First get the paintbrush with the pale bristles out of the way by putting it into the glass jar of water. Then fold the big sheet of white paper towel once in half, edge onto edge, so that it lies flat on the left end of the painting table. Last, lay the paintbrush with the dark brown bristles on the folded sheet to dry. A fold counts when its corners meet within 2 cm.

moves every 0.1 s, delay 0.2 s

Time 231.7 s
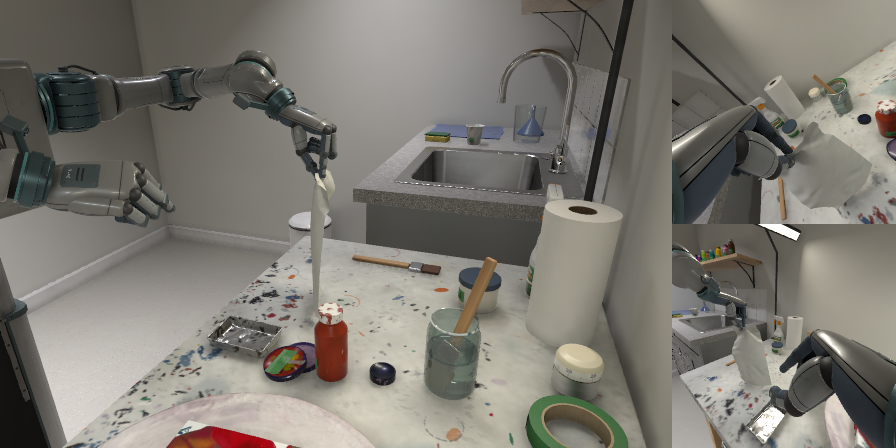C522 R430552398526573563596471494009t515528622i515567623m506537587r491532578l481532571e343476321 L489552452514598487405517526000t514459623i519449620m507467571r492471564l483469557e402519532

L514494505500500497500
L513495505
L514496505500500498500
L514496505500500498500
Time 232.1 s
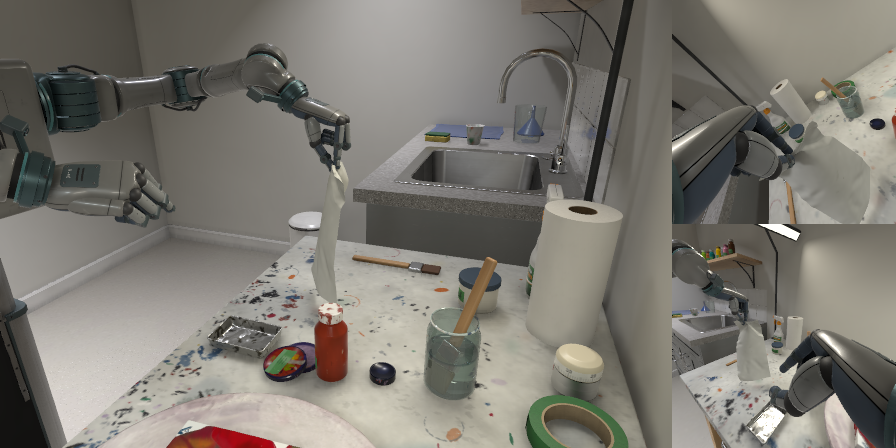C522 R430551398526573563596471494009t515528622i515567623m506537587r491532578l481532571e343476321 L496549453517598488406520526000t514459623i519449620m507467571r492471564l483469557e404519530

L513496505500500498500
L512495504500500498500
L511496504
L508497503500500499500
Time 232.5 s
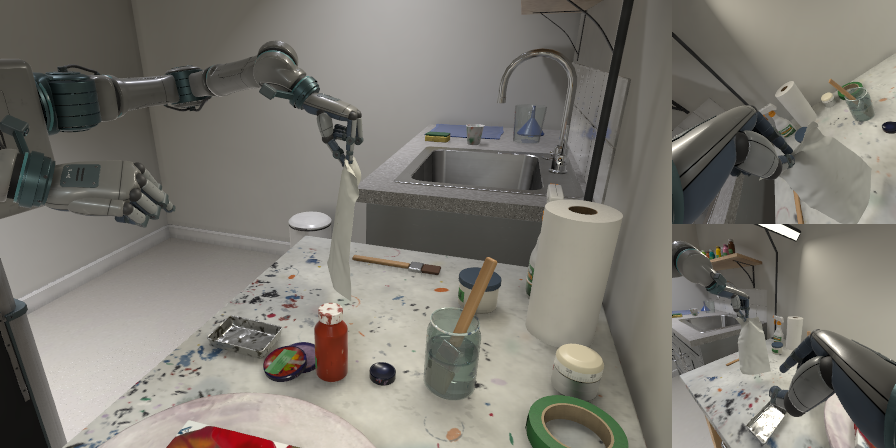C522 R430552398526573563596471494009t515528622i515567623m506537587r491532578l481532571e343476321 L502547456520597488406522526000t514459623i519449620m507467571r492471564l483469557e406519529

L505498502
L502499501500500499500
hold
L500500500
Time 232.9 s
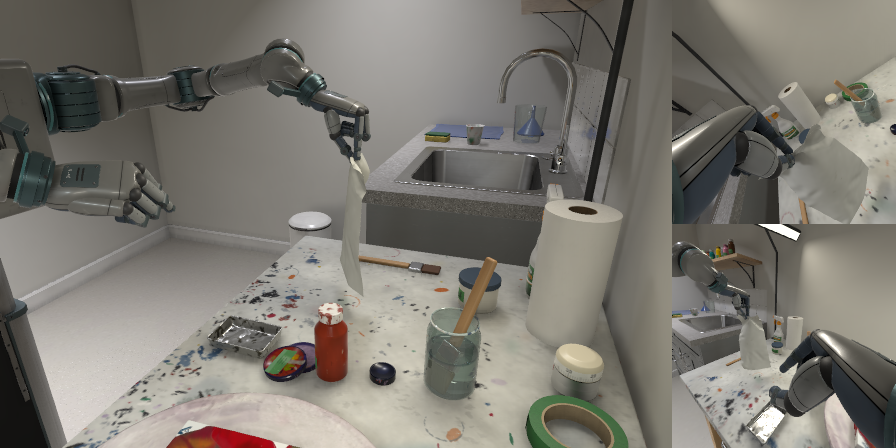C522 R430552398526573563596471494009t515528622i515567623m506537587r491532578l481532571e343476321 L505546457521597488406523526000t514459623i519449620m507467571r492471564l483469557e408519528

hold
hold
hold
hold
